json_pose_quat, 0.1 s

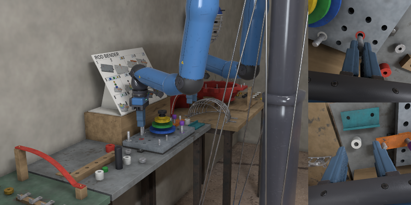R 413 -272 137, 0 0 -100, -11 99 0, 46. L 454 93 101, 0 -1 -100, -36 93 -1, 10. Base. Camera -472 1233 546, 58 -78 -23, -80 -59 -2
{"right": {"position": [0.413, -0.272, 0.137], "rotation": [0.002, 0.053, -0.999, 0.000], "gripper": 0.046}, "left": {"position": [0.454, 0.093, 0.101], "rotation": [0.000, -0.181, 0.984, -0.005], "gripper": 0.010}, "base": [0.000, 0.000, 0.000]}

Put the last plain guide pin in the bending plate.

{"left": {"position": [0.454, 0.093, 0.098], "rotation": [0.001, -0.180, 0.984, -0.005], "gripper": 0.000}}
